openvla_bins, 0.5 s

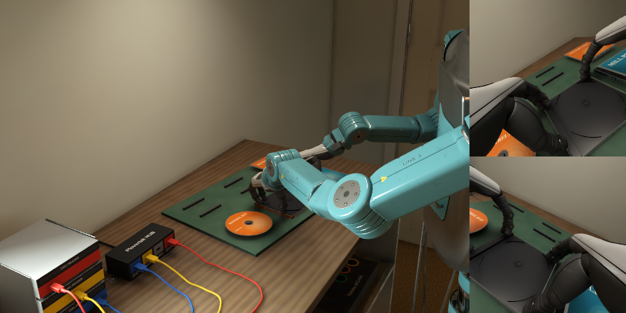R 186 87 1430, -20 97 14, -81 -25 52, 86, tips 15 -4 125, 21 97 125, 4 97 125. L 100 124 1341, 25 75 61, 68 31 -67, 60, tips 15 -10 125, 21 -85 126, 4 -86 125. Base. Camera 678, -3 -92 -39

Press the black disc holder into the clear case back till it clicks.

128 129 128 128 128 128 230 129 128 128 128 128 128 128 128 128 128 129 128 128 128 128 227 129 137 127 128 125 128 128 124 128 128 128 128
